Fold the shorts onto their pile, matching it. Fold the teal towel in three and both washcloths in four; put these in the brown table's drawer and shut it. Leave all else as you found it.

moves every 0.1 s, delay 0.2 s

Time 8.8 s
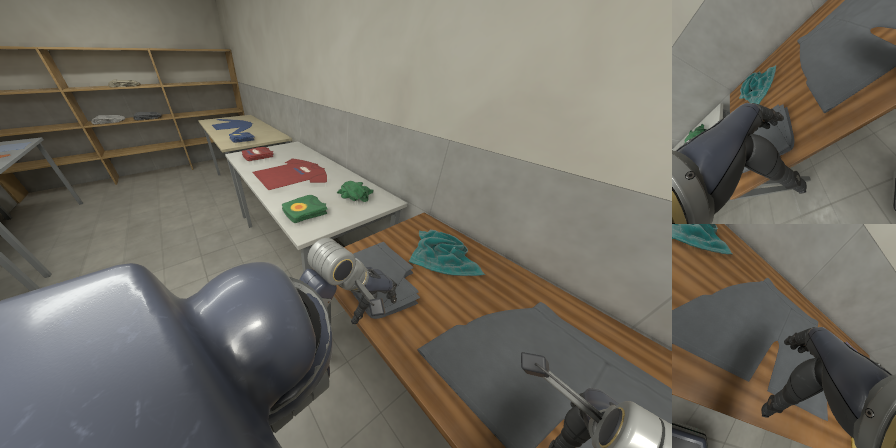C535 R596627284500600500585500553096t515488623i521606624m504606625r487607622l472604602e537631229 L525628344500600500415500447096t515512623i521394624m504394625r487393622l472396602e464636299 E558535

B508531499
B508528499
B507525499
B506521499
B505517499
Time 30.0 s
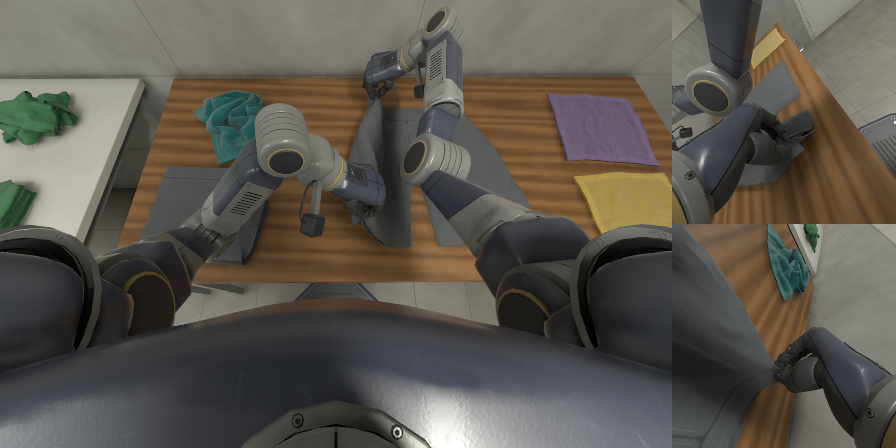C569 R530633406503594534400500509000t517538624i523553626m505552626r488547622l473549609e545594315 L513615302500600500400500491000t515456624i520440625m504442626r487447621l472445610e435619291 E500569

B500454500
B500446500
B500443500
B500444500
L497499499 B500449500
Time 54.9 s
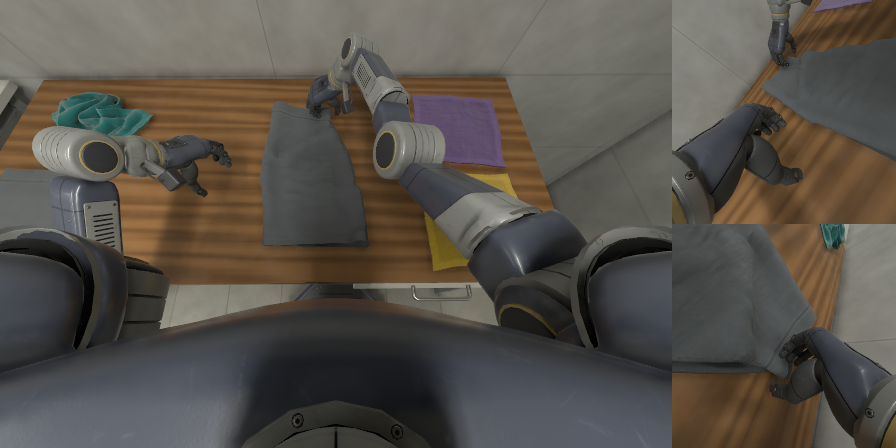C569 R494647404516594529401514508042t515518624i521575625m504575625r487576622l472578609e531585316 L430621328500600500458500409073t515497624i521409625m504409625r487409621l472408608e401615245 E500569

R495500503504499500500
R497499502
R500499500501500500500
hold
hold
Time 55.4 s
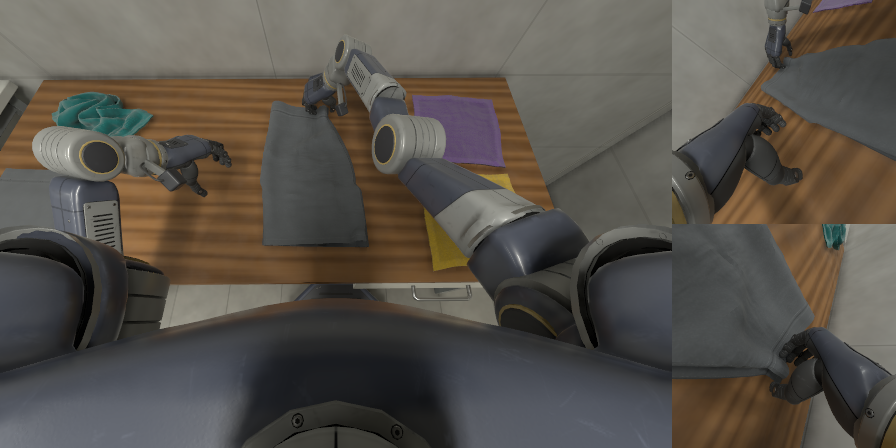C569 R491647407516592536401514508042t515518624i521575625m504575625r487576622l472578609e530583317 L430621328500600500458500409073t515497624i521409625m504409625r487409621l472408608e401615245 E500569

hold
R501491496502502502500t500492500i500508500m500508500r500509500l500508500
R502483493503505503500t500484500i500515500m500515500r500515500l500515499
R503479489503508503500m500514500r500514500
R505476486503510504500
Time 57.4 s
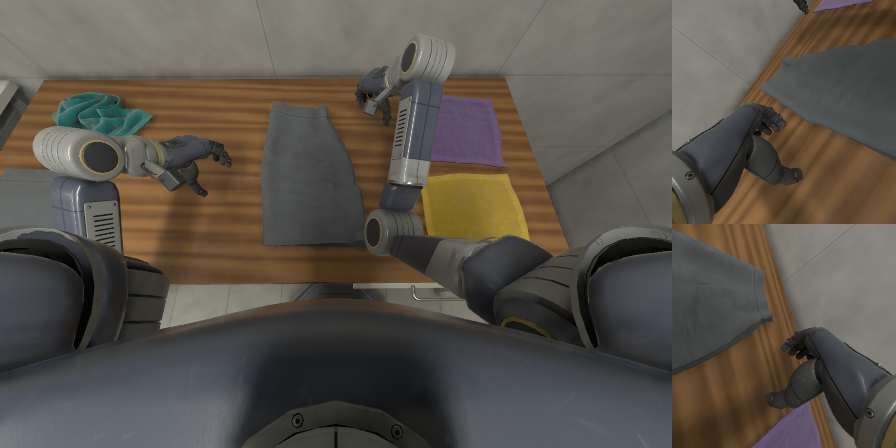C569 R528622377517598514438499578073t515502624i521590625m504590625r487591622l472593608e529616291 L430621328500600500458500409073t515497624i521409625m504409625r487409621l472408608e400615245 E500569

R526499488498507501500
R516499492499504501500
R506499497
hold
hold
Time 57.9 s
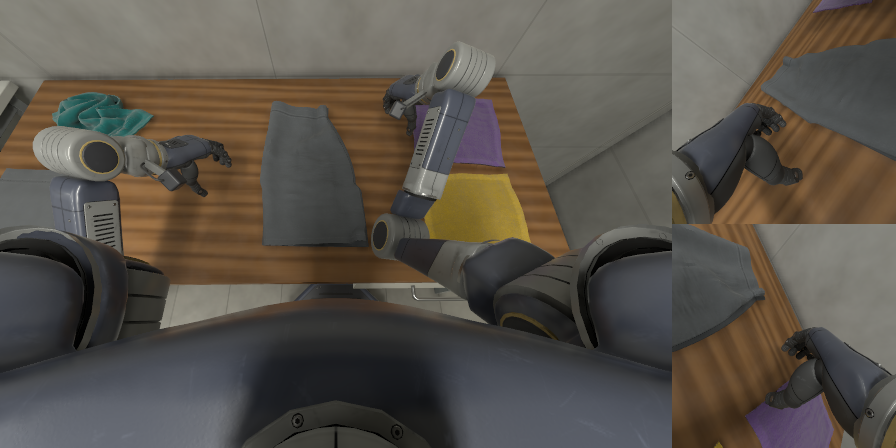C569 R542621371515599509450500586073t515502624i521590625m504590625r487591622l472593608e533618289 L430621328500600500458500409073t515497624i521409625m504409625r487409621l472408608e400615245 E500569

hold
hold
hold
R500500500
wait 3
B496502500
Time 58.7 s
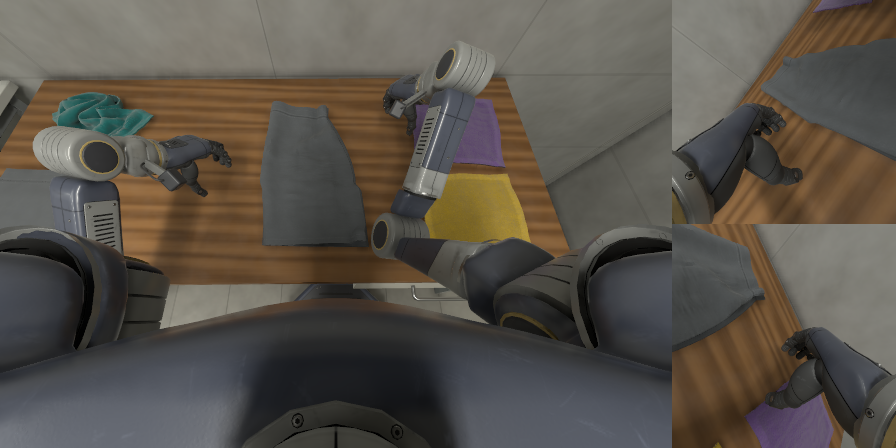C569 R542621371515598509450500586073t515502624i521590625m504590625r487591622l472593608e533618289 L430621328500600500458500409073t515497624i521409625m504409625r487409621l472408608e400615245 E500569

B486506500
B473511501
B461515501
B452519501
B447522501
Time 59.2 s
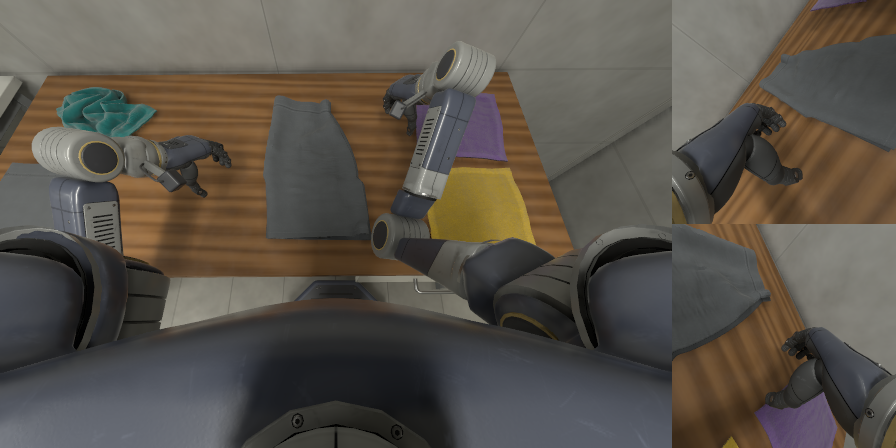C569 R542622370515599508449500586073t515502624i521590625m504590625r487591622l472593608e533618289 L430622327500600499458499409073t515497624i521409625m504409625r487409621l472408608e401615245 E500569

B445522502
B446522502
B450520501
R502500500 B457518501
B466514501
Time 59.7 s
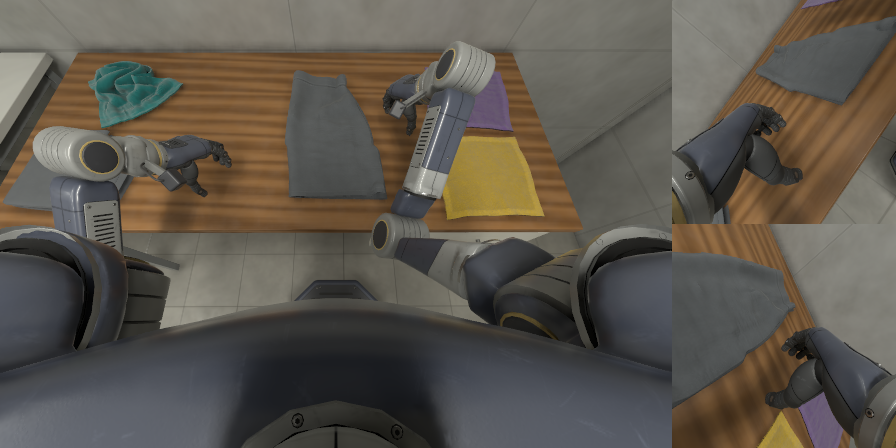C569 R542621371515598509449500586073t515502624i521590625m504590625r487591622l472593608e534618292 L430621328500600500458500409073t515497624i521409625m504409625r487409621l472408608e402615248 E500569

B478509501
B490504500
hold
hold
hold
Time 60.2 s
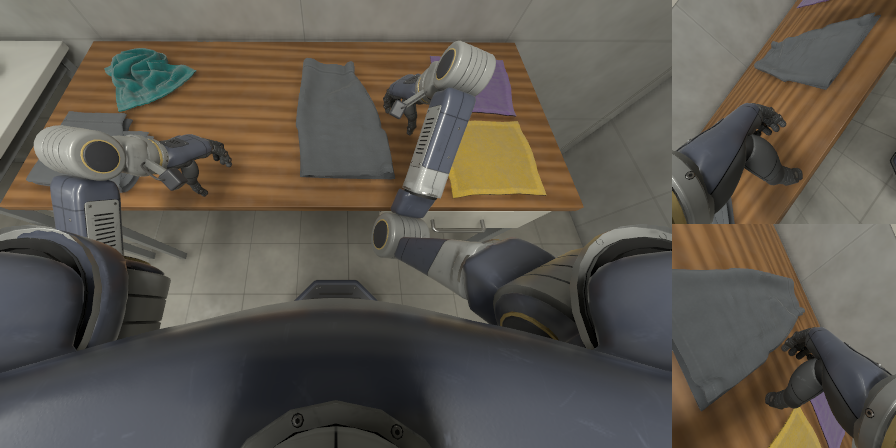C569 R542621372515598509450500586073t515502624i521590625m504590625r487591622l472593608e534618291 L430621329500600500458500409073t515497624i521409625m504409625r487409621l472408608e401615247 E500569

hold
hold
hold
hold
hold
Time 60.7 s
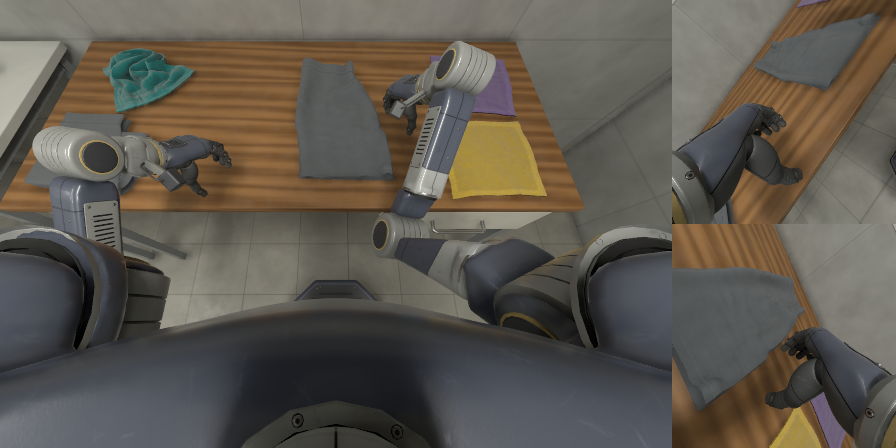C569 R542621371515598509449500586073t515502624i521590625m504590625r487591622l472593608e533618289 L430621328500600500458500409073t515497624i521409625m504409625r487409621l472408608e401615245 E500569

hold
hold
R501495498e500496500 L501495498e500496501
R501488499e500488500 L501488499e500488501
R501481499e500481501 L501481499e499481501
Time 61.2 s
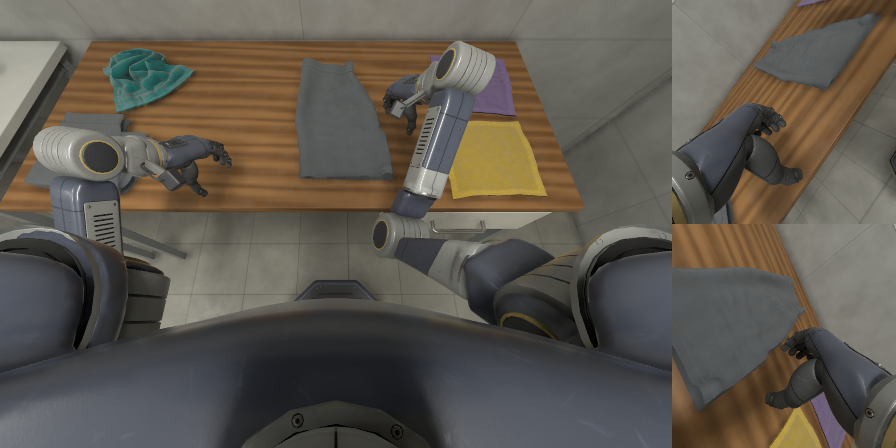C569 R542621371515598509449500586073t515502624i521590625m504590625r487591622l472593608e533618289 L430621328500600500458500409073t515497624i521409625m504409625r487409621l472408608e400615245 E500569

R501476499e500478502 L501476499e498478502
R501475499e500477503 L501474499e497477503
R501477499e500478501 L501477499e499478502
R501484499e500481498 L501484499e503482498
R501492499e501489497 L501492499e504490497
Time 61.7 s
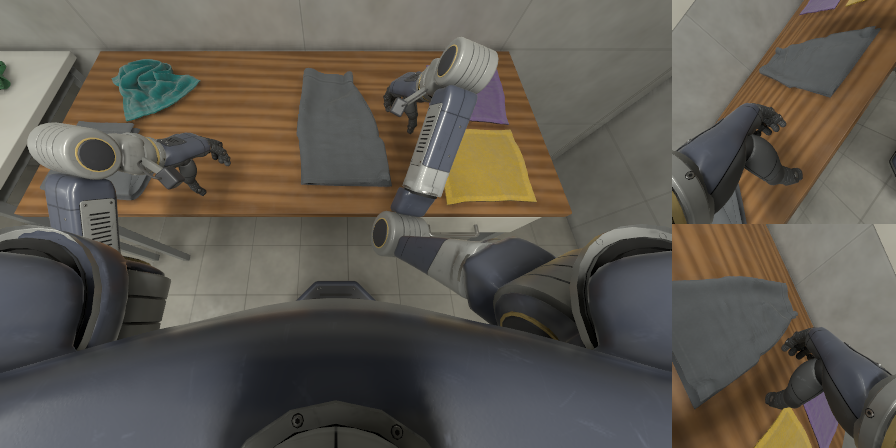C569 R542620371515598509449500586073t515502624i521590625m504590625r487591622l472593608e533619290 L430620328500600500458500409073t515497624i521409625m504409625r487409621l472408608e399615246 E500569

hold
R500500499
hold
hold
R500499503500501501500 L506499508500499500500
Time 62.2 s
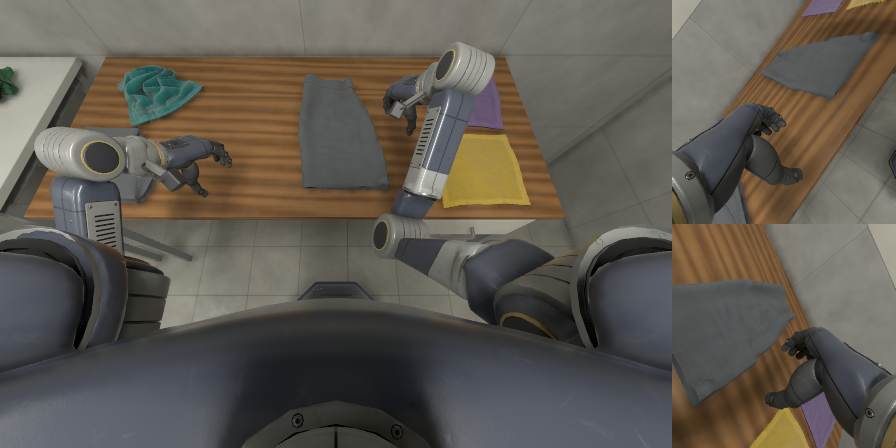C569 R542622371515598509450500586073t515502624i521590625m504590625r487591622l472593608e533618289 L430622328500600500458500409073t515497624i521409625m504409625r487409621l472408608e401615245 E500569

R498499507500503502500 L511500519500498499500
R497501511499505503500 L516501529500496499500
R496503513499506504500 L520503535500495499500
R496505514499506504500 L521504537500495499500
R495506513499506504500 L521506535500495499500e499493534
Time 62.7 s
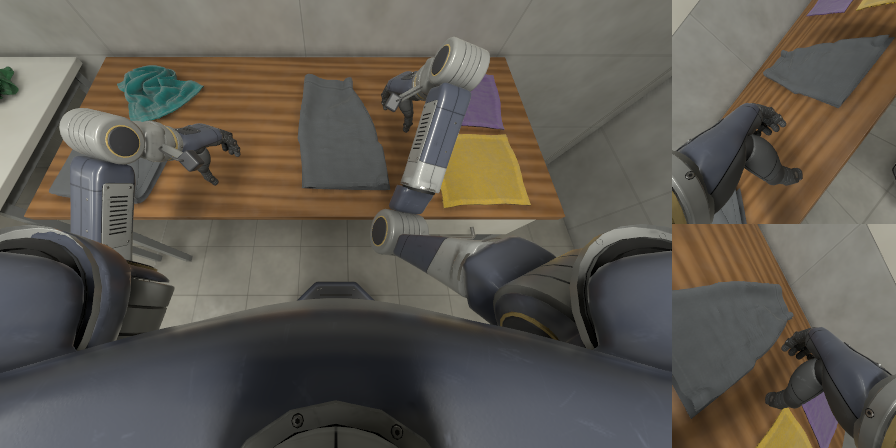C569 R540622375512599507454499589073t515502624i521590625m504590625r487591622l472593608e533617291 L435622338501600499462500408073t515497624i521409625m504409625r487409621l472408608e399614254 E500569

R495507512499506503500 L521507533501495499500
R495508511499506503500 L520508532501495498500
R495510511499507504500 L519510531500495498500
R495512511499507504500 L519512530500495499500
R495513510500506504500 L520513529501495499500
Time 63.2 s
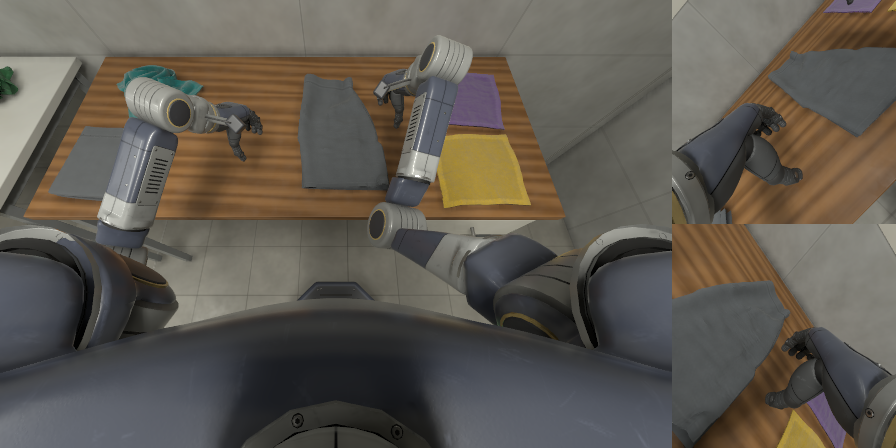C569 R537626382506600503465499594073t515502624i521590625m504590625r487591622l472593608e531615293 L447626358504600499471500404073t515497624i521409625m504409625r487409621l472408608e400610272 E500569

R495513510500506504500 L519513528501495499500e511496523
R495514509499506504500 L519514526500495499500e511495522
R494515508499506504500 L519515525500495498500e513496521
R495516508499506504500 L518516524501495498500
R495516508499506503500 L518516523501495499500
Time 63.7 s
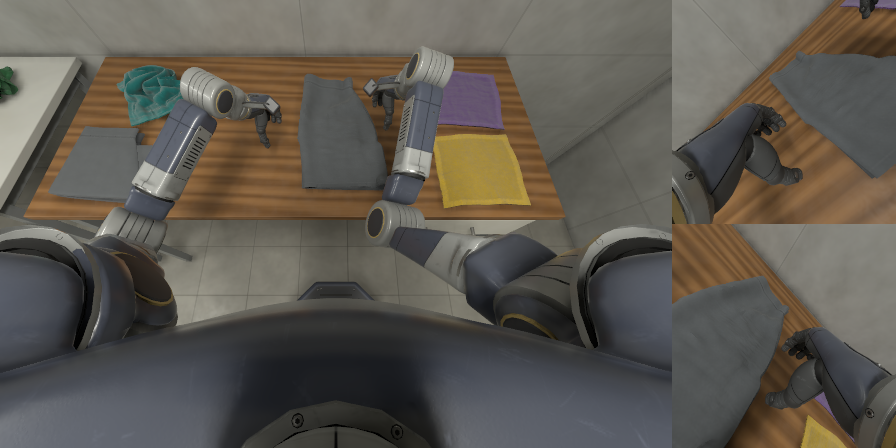C569 R534634388498600501477499597073t515502624i521590625m504590625r487591622l472593608e530614293 L457635374507600498480500402073t515497624i521409625m504409625r487409621l472408608e406608286 E500569

R495516508500507503500 L518517522500495499500
R495517507500506504500 L518517521500495499500
R495518506499505503500 L518518520501496499500
R495519506499504502500 L518519519501497499500
R494524506500502501500 L519523519
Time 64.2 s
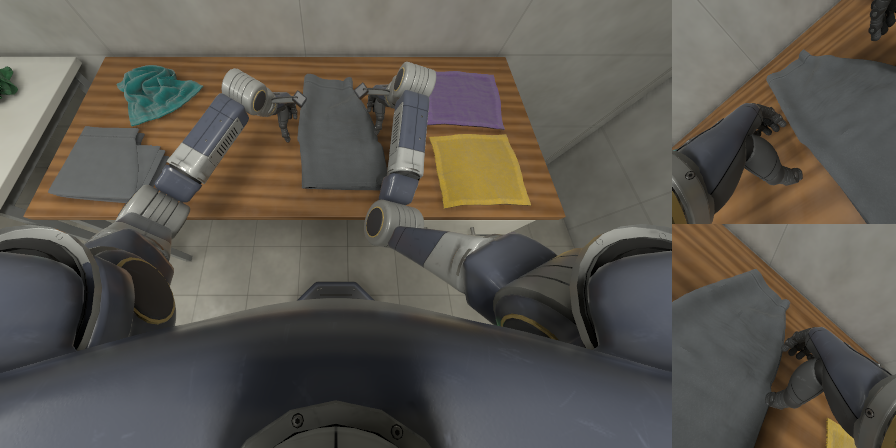C569 R530644393491600499489500599073t515502624i521590625m504590625r487591622l472593608e529614293 L467644387509600498489499401073t515497624i521409625m504409625r487409621l472408608e415607296 E500569

R493527505 L519527517
R495527503 L514527512
R497525501 L508525506e511499506
R499520499 L503520501
R500515498e499499500 L500514499
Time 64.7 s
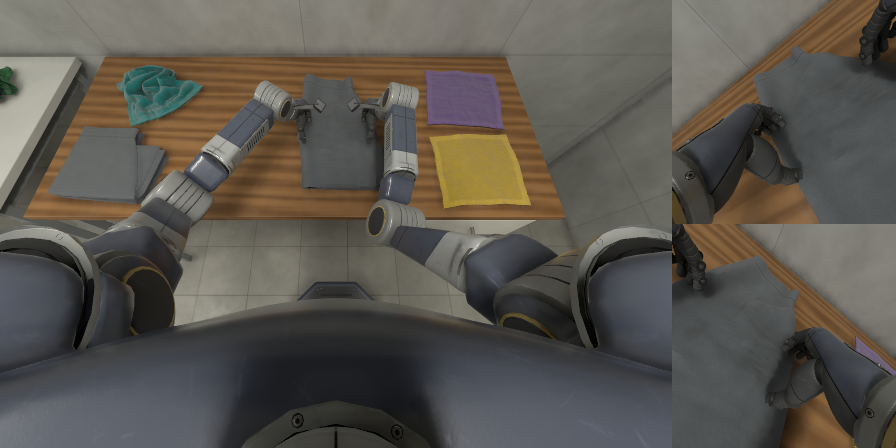C569 R527659396490599499492500600073t515502624i521590625m504590625r487591622l472593608e530614293 L476659396510599499491500400073t515497624i521409625m504409625r487409621l472408608e426605303 E500569

R500508499 L500508499
hold
R501499499
hold
hold
hold
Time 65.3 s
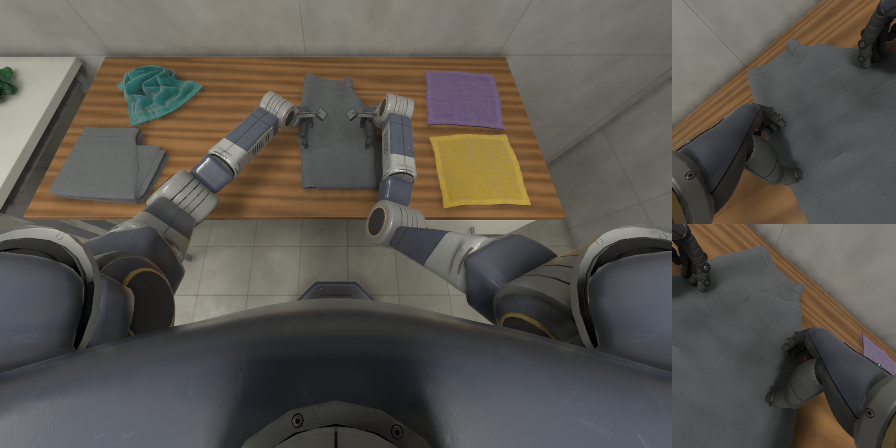C569 R526664396490600499492500600073t515502624i521590625m504590625r487591622l472593608e530614293 L477664397510600499491500400073t515497624i521409625m504409625r487409621l472408608e428606304 E500569

L499499498
Lr500500501
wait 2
R500501499 L500502499
R500503499 L500503499
hold
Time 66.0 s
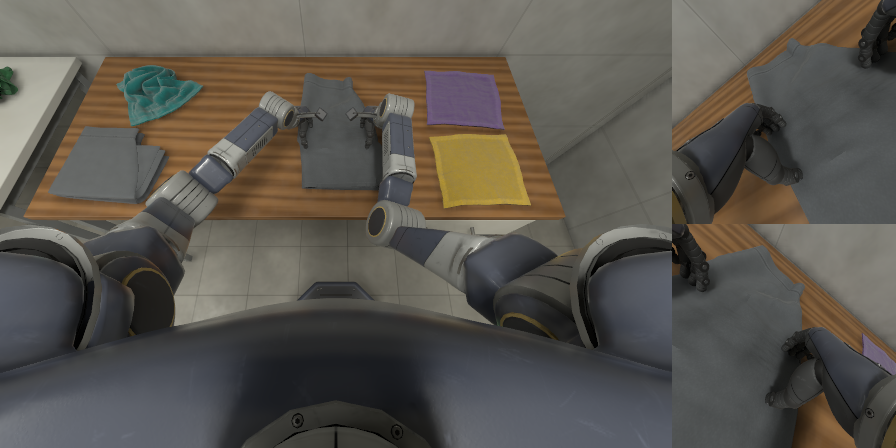C569 R526664396490600499491500600073t515502624i521590625m504590625r487591622l472593608e530614293 L476664397510600499491500400073t515497624i521409625m504409625r488409622l472408608e427606303 E500569

Lr500500499
L500502499
hold
hold
R500501499501500500500 L500502498501500501500r499500500
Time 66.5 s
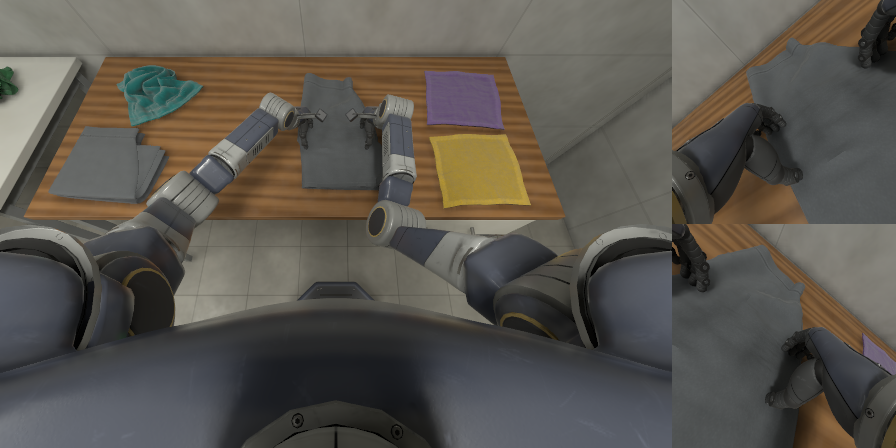C569 R526665397490600499492500600073t515502624i521590625m504590625r487591622l472593608e530614293 L476665397510600500490501400073t515497624i521409625m504409625r488409621l472408608e428606304 E500569

R500502498502500499500m500501501 L501502498502500501500
Rt500501500 Lr499500501
hold
Rm500501500
Lt500499501m500501501
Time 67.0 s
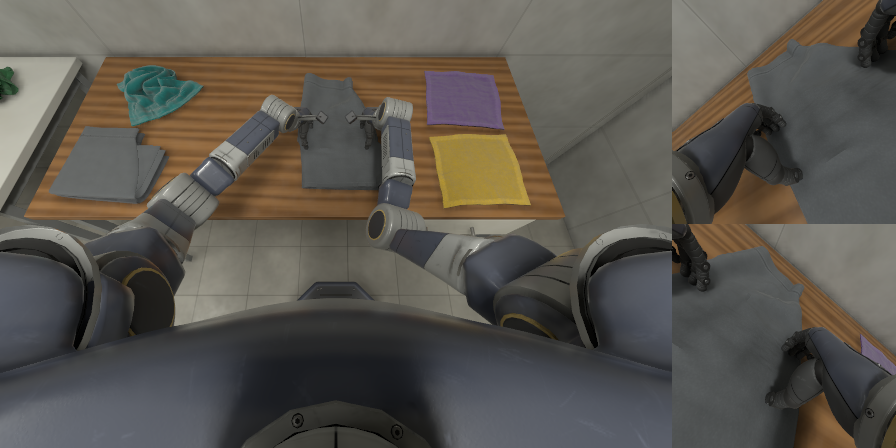C569 R526665397491600502492498600073t515503624i521590625m504591626r487591622l472593608e530615292 L476665397509600502490503400073t515497624i521409625m504409625r487409622l472408608e428607303 E500569

Rt500504500i500496500m500496500r500496500l500496501 Lt500494500i500505500m500505500r500504500l500504501
Rt500505500i500495500m500495500r500495500 Li500506500
Rt500505500l500495501 Lt500496500i500506500m500505500r500504500l500505501
Rt500505500i500495500m500495500r500495500l500494500 Lt500495500i500506500m500505500r500505500l500506500
Rt500505500i500495500m500495500r500495500l500494500 Lt500494500i500506500m500505500
Rt500505500i500495500m500495500r500495500l500495500 Lt500495500i500505500m500505500r500505500l500504500
Rt500506500i500495500m500495500r500495500l500495500 Lt500495500i500505500m500505500r500505500l500505500
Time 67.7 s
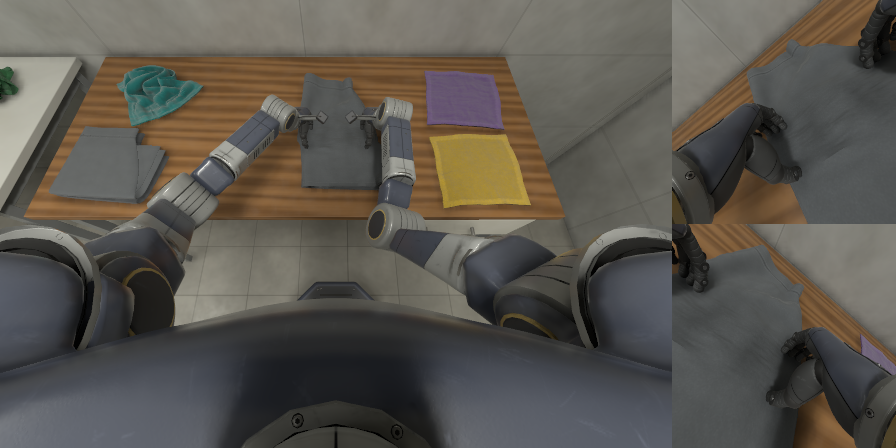C569 R526665397491600501492498600066t515505624i521585625m504588625r487586622l472586609e530615292 L476665397509600502490503401065t515494624i521416625m504413625r488412622l472414609e428607303 E500569

Ri500495500m500495500r500495500l500495500 Lt500494500i500505500m500505500r500505500l500505500
Rt500506500i500495500m500495500r500495500l500495500 Li500505500m500505500r500505500l500505500
Ri500495500m500495500r500495500l500495500 Li500505500m500505500r500505500l500505500
Rt500506500i500495500m500495500r500495500l500495500 Lt500495500i500505500m500505500r500505500l500505500
Ri500495500m500495500r500495500l500495500 Lt500495500i500504500m500505500r500505500l500505500
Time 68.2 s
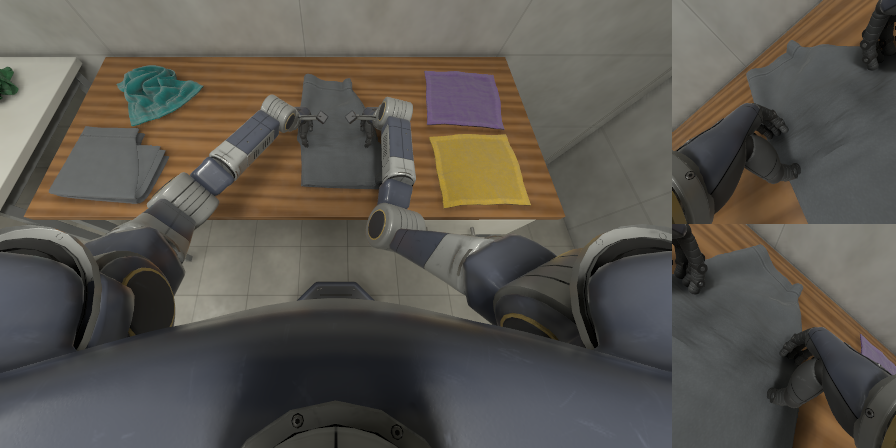C569 R526665397491600501492498600056t515509624i521578625m504583625r487578622l472578609e530615292 L476665397509600502490503401053t515490624i521424625m504419625r488418622l472422609e428607303 E500569

Rt500506500i500495500m500495500r500495500l500495500 Lt500494500i500504500m500505500r500505500l500505500
Rt500506500i500495500m500495500r500495500l500495500 Li500504500m500505500r500505500l500505500
Ri500494500m500495500r500495500l500495500 Lt500494500i500504500m500505500r500505500l500505500
Rt500506500i500494500m500495500r500495500l501495500 Lt500494500i500505500m500505500r500505500l500505500
Rt500506500i500494500m500495500r500494500l501495500 Lt500494500i500505500m500506500r500505500l500505500
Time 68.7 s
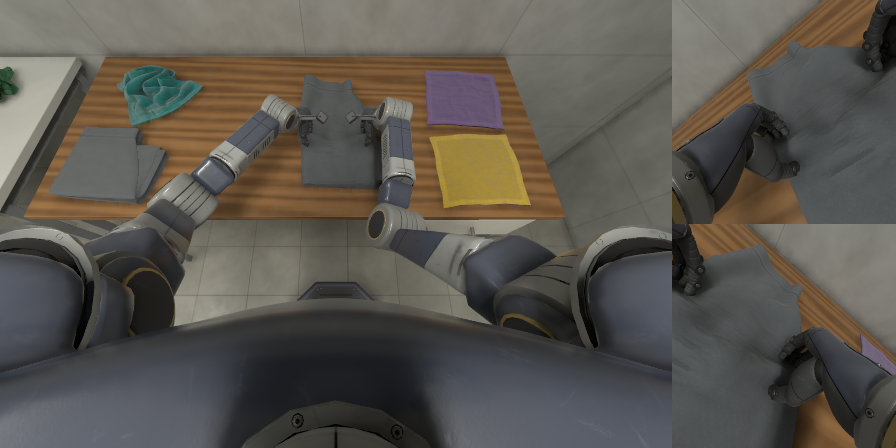C569 R526665397491600501492498600045t515514624i521571626m504578625r487571622l472570609e530615292 L476665397509600502490503401045t515486624i521429625m504424626r488425622l472430609e428607303 E500569

Rt500506500i500494500m500495500r500495500l500495500 Lt500494500i500505500m500506500r500506500l500505500
Rt500506500i500494500m500495500r500494500l500495500 Lt500494500i500505500m500506500r500506500l500505500
Rt500507500i500493500m500495500r500494500l500495500 Lt500494500i500505500m500506500r500506500l500505500
Rt500507500i500493500m500495500r500494500l500495500 Lt500493500i500505500m500506500r500506500l501505500
Rt500507500i500493500m500495500r500494500l500495500 Lt500493500i500506500m500506500r500506500l501506500
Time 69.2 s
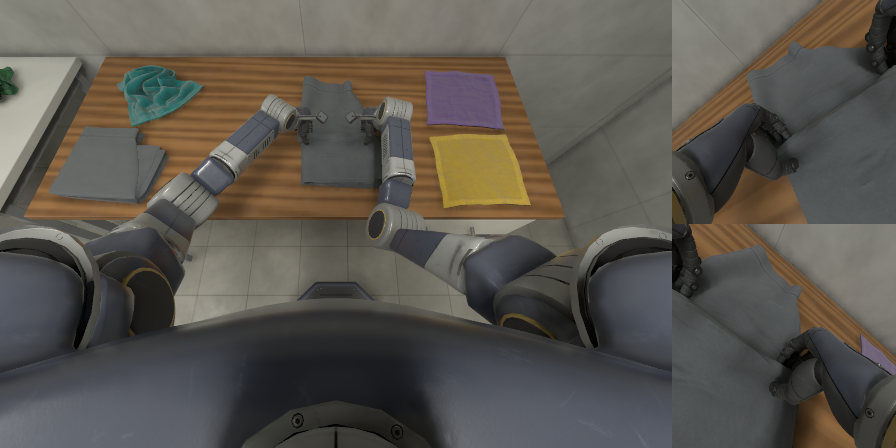C569 R526665397491600501492498600034t515519625i521562626m504572625r487563622l472563609e530615292 L477665397509600502490503401033t515481625i521436625m504430626r488432622l472437609e428607303 E500569

Rt499508499i500492499m500495500r500494500l500495500 Lt500493500i500506500m500506500r500506499l500505500
R500502499t499509500i500491499m500495500r500494499l500495500 Lt500492499i500506499m500506499r500506499l500505500
Rt499509499i500491498m500495500r500494499l500495500 Lt500492499i500506499m500507499r500506499l500505500
Rt500504499m500495500r500494500l500495500 Lt500491499i500506499m500506499r500505500l500505500
Ri499496499m499495500r500495500l500496500 Li500505500m500506500r500505500l500505500
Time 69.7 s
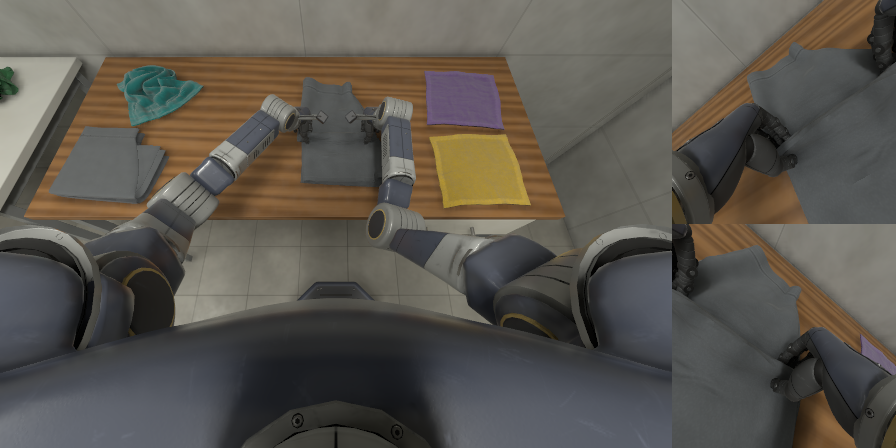C569 R526665397491600501492498600021t515524625i521554626m504565625r487554622l472555609e530615293 L477665397509600502490503401020t515475625i521444626m504438626r488440622l472445609e428607303 E500569

Rm499495500r500496500 Lt500498500i500505500m500506500r500505500
Rm500494499 Li500506499m500506499r500506500
Rm500494499 Lt500490498m500503498r500507500l501499500
Rm500494500 Lt501475493i499511495m500506496l500499500
Rm500495500 Lt503464487i498516493m500509496
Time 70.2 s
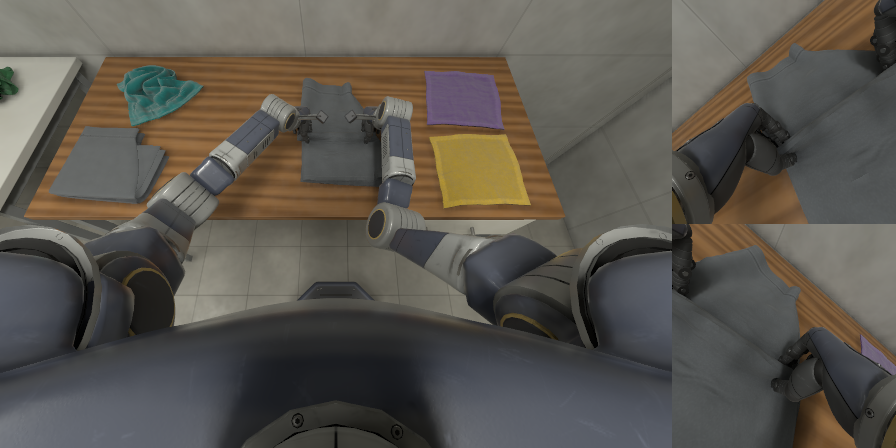C569 R526665397491600502492498600016t515524625i521551626m504559626r487549622l472549609e530615293 L477665397509600502490503401014t515474625i521448626m504443627r488447622l472451609e428607303 E500569

Rm500494500 Lt504462484i497518491m500509496
Rt501511498i500494498m500497498 Li498519491r500504499l500501500
Rt502523494i499488495m501494497 Li499521491
Rt503535488i498482492m501492495 Lt503465485
Rt504536486i498481491m501492496 Li498522490m501509496
